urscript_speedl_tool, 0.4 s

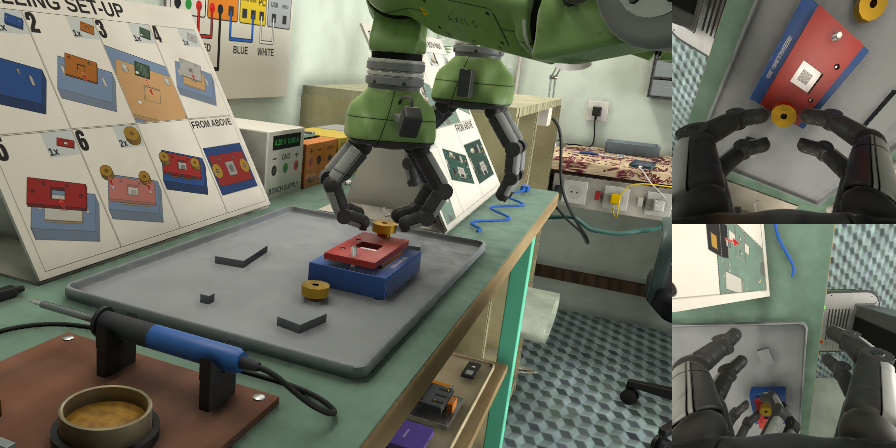R 167 138 826, 0 100 0, 91 0 -40, 94, tips 18 -55 146, 18 55 147, -18 55 147, -18 -55 147. L 63 178 714, 0 100 0, -99 0 -12, 31, tips 19 23 131, 18 -23 130, -18 -23 131, -18 23 131. Base. Camera 222, 2 24 97, 100 -8 0

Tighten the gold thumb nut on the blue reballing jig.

speedl(in_tool([0.000, 0.000, 0.000, 0.00, 0.00, 0.00]), a=5) # right
rq_move(65) # right
set_thumb([0.000, 0.000, 0.000]) # right
set_index([0.000, 0.000, 0.000]) # right
set_middle([0.000, 0.000, 0.000]) # right
set_ring([0.000, 0.000, 0.000]) # right
speedl(in_tool([0.015, 0.033, 0.000, -0.01, -0.02, -2.12]), a=5) # left
rq_move(193) # left
set_thumb([0.000, 0.000, 0.000]) # left
set_index([0.000, 0.000, 0.000]) # left
set_middle([0.000, 0.000, 0.000]) # left
set_ring([0.000, 0.000, 0.000]) # left
set_base([0.000, 0.000, 0.000])
